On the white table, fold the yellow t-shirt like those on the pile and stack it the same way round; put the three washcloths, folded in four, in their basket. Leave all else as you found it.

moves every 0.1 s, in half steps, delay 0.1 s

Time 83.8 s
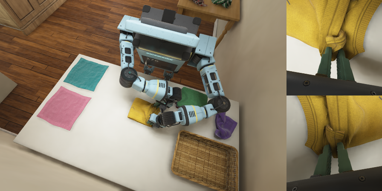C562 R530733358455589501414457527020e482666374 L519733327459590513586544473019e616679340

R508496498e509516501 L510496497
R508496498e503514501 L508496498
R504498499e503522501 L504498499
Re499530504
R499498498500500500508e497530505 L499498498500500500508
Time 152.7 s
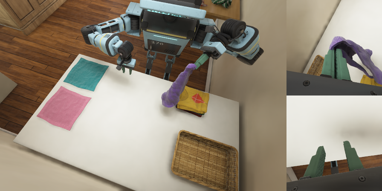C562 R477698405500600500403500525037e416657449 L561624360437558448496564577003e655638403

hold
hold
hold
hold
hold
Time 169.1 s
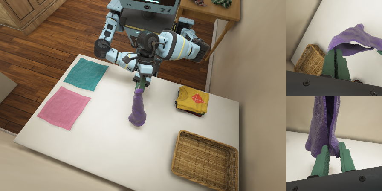C562 R495691359476505403409465521020e438662424 L502640338494585448488551585003e571625392

hold
hold
hold
hold
hold
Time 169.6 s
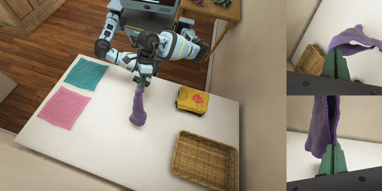C562 R495691359476505403409465521003e438662424 L502640338494585448488551585003e571625392

hold
hold
hold
hold
hold
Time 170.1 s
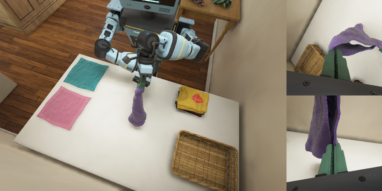C562 R495691359476505403409465521003e438662424 L502640338494585448488551585003e571625392

hold
hold
hold
hold
hold
hold
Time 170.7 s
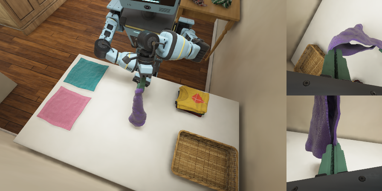C562 R495691359476505403409465521003e438662424 L502640338494585448488551585003e571625392

R493498505504496501500 L503502506504502501500
R483496511509492503500 L508506513507504503500
R480494511512490502500 L511508518507506503500
R482496513512488502500 L511510520507506503500
R480494515513488504500e457472513 L513510520509506503500
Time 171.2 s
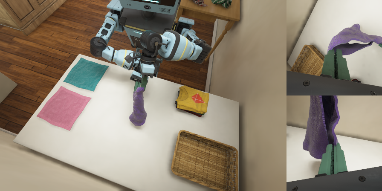C562 R492690362482512402408462512003e430658426 L504642341490587452491547588003e575627391

R478494516515488504500 L512510522509508503500
R478492516515488504500 L514510524509508503500
R479492518515486504500 L514508524509508503500
R479492518515486506500 L512510524511508502500e524504500
R479492518517486505500 L512512524511508502500
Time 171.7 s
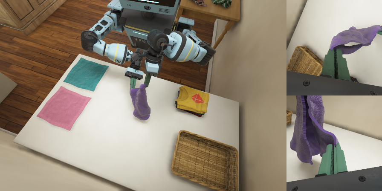C562 R486689366493524403409458497003e420653430 L507644347485590459496541591003e580629390

R479492520517486505500 L512512526509508503500
R477494522517484505500e456466531 L513514528511508504500
R477490522517484503500 L513512528511510504500
R477490524519484505500 L513512528511510502500
R480488526519484505500 L511510531511510504500
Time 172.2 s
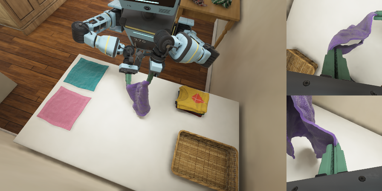C562 R480686372504539408413457477003e407644438 L511648354479593469502532595003e587633390

R480490527519484505500 L509512533511510504500
R482490527519482505500 L507514533511508502500e520508501
R482490527519482505500 L505514532511508502500e518508501
R482490527521484505500 L505514532509508503500e518510501
R482492529521482507500 L507516533509508503500
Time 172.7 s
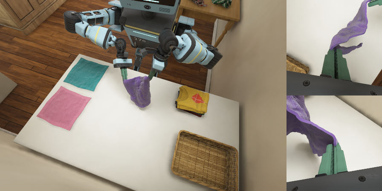C562 R475683380516555418420459456003e397636449 L513651363473594480509523597003e593635390

R484486529519482507500 L507510533509506503500
R485488531521484505500 L507514533509506503500
R487488530521484505500 L507514531507506503500
R487486532521482505500e490472536 L507514533509508503500
R487486532521482505500e491474534 L505512534509508503500
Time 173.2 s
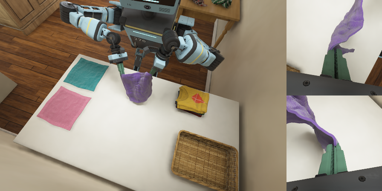C562 R471679388525570433430465437003e391629460 L515655372470595488514517597003e597639390

R489486534519482505500 L505512534509506503500
R489486534519482505500 L505512532507506503500
R489486534519484505500 L507514529507506503500
R491484534519484505500 L507512529508506501500
R491484534519484505500 L507512529508508501500e513504504
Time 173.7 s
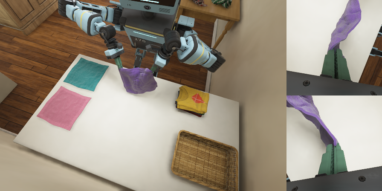C562 R468674397532582453444476421003e388624468 L516659382467594497520510597003e602643391

R491484534519484505500 L505512530507508503500
R493486533517484505500 L505512530507506503500
R495486531517486503500 L506512527507506503500
R495486529517488503500 L506510525506506501500
R495484529515486504500 L506510525506504501500
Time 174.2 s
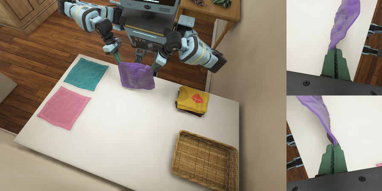C562 R466671405534589469455486412003e387624470 L518662389465593504526506597003e605645392

R495486529513486504500e497510496 L504510524506504501500
R494486527513488504500e499512492 L504510524506506501500
R496488525515490504500 L503510522505506503500
R498486525513490504500 L505508521505504503500
R500488522511490502500 L505508519504504501500
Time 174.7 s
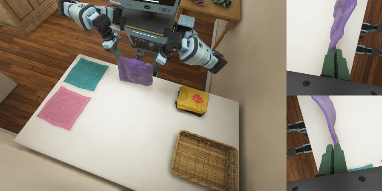C562 R465667413533593485466497406003e387625469 L519665396463592510530501595003e607648392

R498492514506492501500
L501502504
R500500500502500500500
hold
hold
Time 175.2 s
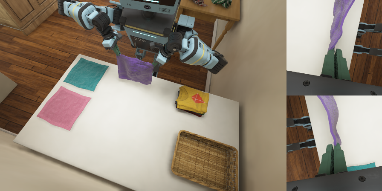C562 R464665415533594490469500405003e387625468 L519665398463592512531500595003e608649393

hold
E500501
E493516
E482542
E471567
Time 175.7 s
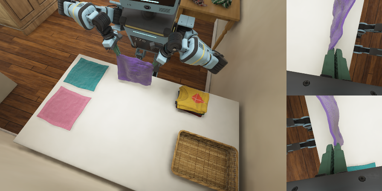C562 R464665415533594490469500405003e387625468 L519665398463592512531500595003e608649393

E468576
E474561
hold
hold
hold
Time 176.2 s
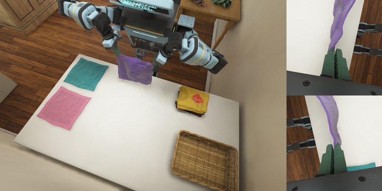C562 R464665415533594490469500405003e387625468 L519665398463592512531500595003e608649393

hold
hold
hold
hold
hold
hold
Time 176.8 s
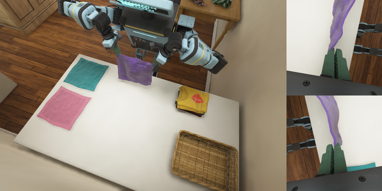C562 R464665415533594490469500405003e387625468 L519665398463592512531500595003e608649393

hold
hold
hold
hold
hold
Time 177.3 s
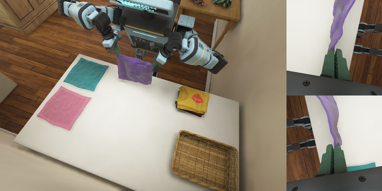C562 R464665415533594490469500405003e387625468 L519665398463592512531500595003e608649393

hold
hold
hold
hold
R497514499 L501514497
R493526498 L505526494
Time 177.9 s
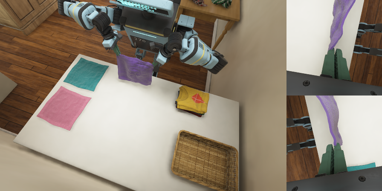C562 R464665415533594490469500405003e387625468 L519665398463592512531500595003e608649393

R492530496 L504532492
R492528494 L501528491
R493528490 L498526488
R493526485501500502500 L496526482
R493524477e505502490 L492526475499500498500e497506497
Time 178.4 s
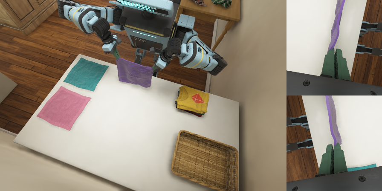C562 R463673414533594490469500405003e386629468 L520673395463592512531500595003e610653393

R490524470501500502500 L490524470
R489522466501500502500 L489520466499500498500
R490522461501500502500 L488522462
R489524459501500502500 L485524461499500498500
R488526462501500502500 L486526462499500498500
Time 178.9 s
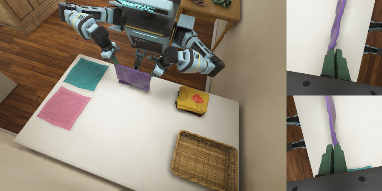C562 R460680404531595490469500405003e388632462 L517680386465593512531500595003e607656391

R488526464 L488528464
R490528463501500502500 L488528464499498498500
R490528463e511506482 L488530464
R488530464 L487530464499500498500
R488530464 L487530464
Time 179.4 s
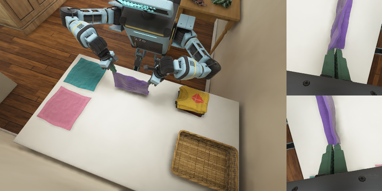C562 R457687395529595491469500405003e390635458 L514687377466593511530499595003e603659390

R488532464501500502500 L488532464497500499500
R491532465 L488532464497500499500e484506495
R491532465 L489532466499500498500e484504495
R489532466501500502500 L489532466
R489532466 L489532466
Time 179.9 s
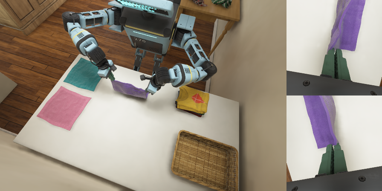C562 R454696386528596491469500405003e393639452 L511696367468594511531500595003e598662388

R491532465 L489532466499500498500
R492532467 L490532468
R492532467e515514481 L488532468
R490532468501500502500 L488532468
R490530470 L490530470499500498500
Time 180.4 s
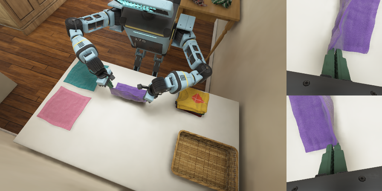C562 R451705376527596492469500405003e397645447 L508705358469595510531500595003e592666387

R491530471 L491530471
R493528471 L489528472
R492528473 L492528473
R492528475 L492528473
R492526475501500502500 L492526475497500499500
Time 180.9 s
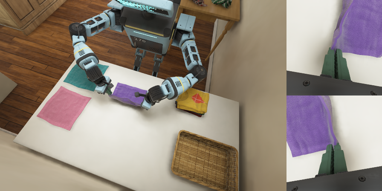C562 R448713368526596492469500405003e401650442 L505713350470595510531499595003e586669386

R495524477 L493526477
R495524478 L493524479
R493522479 L493522479
R494520481 L494520481
R497512490 L497512490
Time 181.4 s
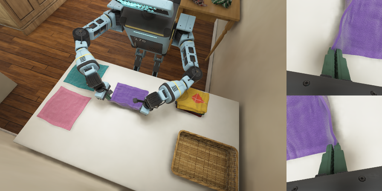C562 R446720362525597492469500405003e406655437 L503720344471595509531500595003e580671385

L499504498
L500498500
hold
hold
hold
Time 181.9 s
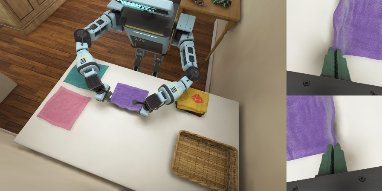C562 R446722361525597492469500405003e407656437 L503722342471595509531500595003e579672385

R500500500
hold
hold
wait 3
R503494510498500501500e492484507 L503494510
R504486520497500503500 L507486521497500499500
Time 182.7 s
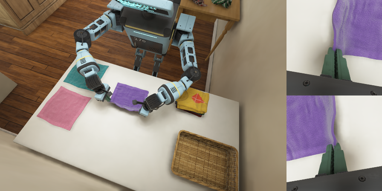C562 R446722361525597492469500405003e407656437 L503722343471595509531500595003e579672385

R506482525495500504500 L508482527494500500500
R507484527494500502500 L509484529494500502500e537490503
R507486529496498501500 L510488530496500501500
R508488531497498503500 L510488530494500502500
R510490532494500502500 L510490532494500502500
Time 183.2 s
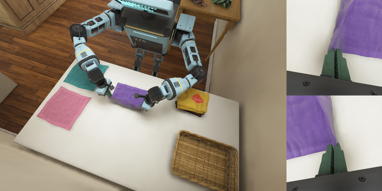C562 R448717369522597487470494405003e400650443 L505717351470595504531506595003e589670386

R509492535492500502500 L512492536494500502500
R508496537490500503500 L512496538492500502500
R510500537490500503500e480480523 L512500538490500501500
R510504537489500506500e482482523 L513504540489502504500
R510506539487500506500e480490523 L513506540487502504500
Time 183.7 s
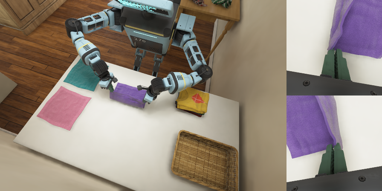C562 R450716378520596480469486406003e395647448 L508716360468595497530514594003e597670388

R511512541487500504500e480494523 L513510540489500504500
R510510539487500504500 L511512541489500504500
R510514539487500504500 L513514540487500504500
R510516537487500504500 L512516538487500504500
R508516533487500504500 L513518534487500504500
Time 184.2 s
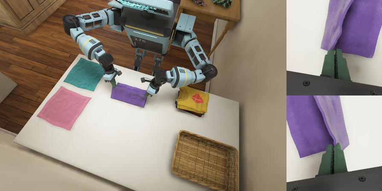C562 R454719389516593468470473408003e390645454 L511719371464592485530527592003e606672392

R508518531485500505500 L510520532485500505500
R507524529485500505500 L510524530485500505500
R508528527485500505500 L509528529485500505500
R507528523485500505500 L508530525485500505500
R507528521487500504500e499522498 L507530523487500504500e514514510
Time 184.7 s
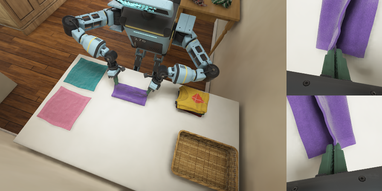C562 R457726398511588454472459413003e387650456 L514726380459587471528542586003e614678397

R504528520487502504500e497524499 L505528523489500504500
R504528520487502504500e497530499 L505526522489500504500
R505526517489500504500 L506526519489500504500
R504526513490500503500 L505526517490500503500
R502522512490500503500 L504524513490500503500
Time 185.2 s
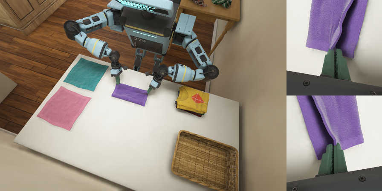C562 R458733403508584446473449418003e387656456 L516733386457582463527551582003e616681399

R501520510492500502500 L504522511492500502500
R500514506494500502500 L501514508494500502500
hold
R500500500
hold
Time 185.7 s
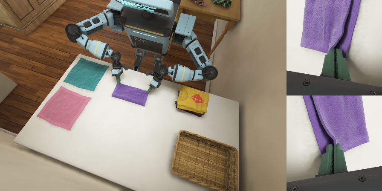C562 R458736405507581442474445421003e387661456 L516737388455580459526555579003e617685401

hold
R502500506 L502500506
R504502513 L504502511
R505504515 L506504513
R505504515 L504504511
L502502508
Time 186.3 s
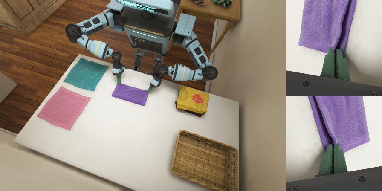C562 R459737408507581442474445420003e387662456 L517737391456580459526555579003e617686402

hold
hold
R500500500
R500500500500500500510 L500500500500500500510
R501498504 L501498502
R502496506500500500512 L502496506500500500517
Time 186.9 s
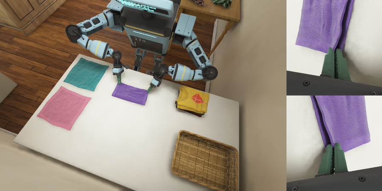C562 R459737408507581442474445420013e387663456 L517737391456580459526555579011e618686402

R502494508 L502494508
R502494508500500500509 L502494508500500500509
R502494508 L502494508
R502496508 L502494508502500499500
R504498511508500498500 L504498511508498498500
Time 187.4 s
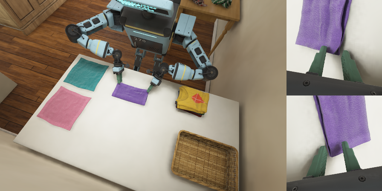C562 R460736410507581442474445420030e386662456 L518736393455580460526555580030e618686402

R505500517515500495500e501480497 L505500515513500496500
R506498519519500494500 L504496520519500494500
R505496517521500493504 L506494519523500493504
R502492514523500495500 L507492515524500490500
R500490513526500496500 L507490508523500486505
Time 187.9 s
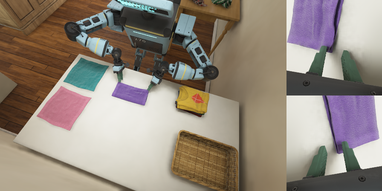C562 R461735414511588453472457414033e386658457 L519735397459587471528542586031e617684401

R497484509527500498500 L508482504522498483500
R494478506528500502500 L511476501519498481500
R487470504528502504500 L513470496519498481500
R485464505526502502503e504458501 L514466491519498479500
R482460502524502503500e504460505 L515460489517498480500e483480486
